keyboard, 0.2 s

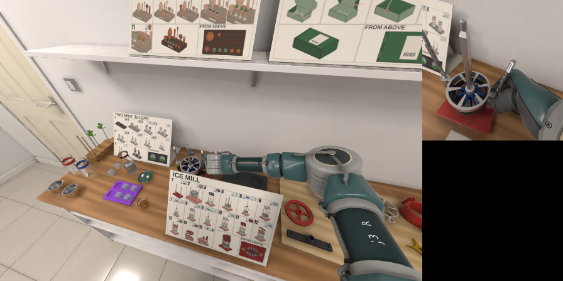R -49 568 461, -40 91 10, 23 -1 97, 0, tips 15 36 124, 16 56 125, 6 45 62, -10 43 56, -22 42 51. Base. Head 14 40. Camera 713, 0 65 76, 100 0 0

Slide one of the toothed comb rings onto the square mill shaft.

> a1 f7
